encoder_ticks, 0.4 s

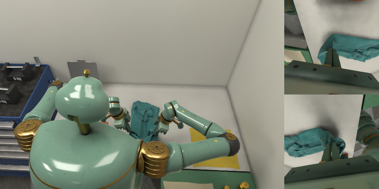R joints 75 65 -83 126 -114 83 -63, 361 -203 121, -8 34 -94, -99 -14 4, 6. L joints 85 17 -96 115 -130 78 -8, 349 -56 120, 0 -36 -93, 100 7 -3, 1. Torso joints 327. Base. Camera -290 -278 1131, 66 15 -74, 21 -98 -1
2903,2784,1104,3478,746,2990,1326,6,3021,2243,957,3358,571,2931,1961,1,327,0,0,2048

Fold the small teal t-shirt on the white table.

2959,2723,1120,3370,786,3059,1255,7,3055,2262,992,3282,669,2937,1850,0,327,0,0,2048
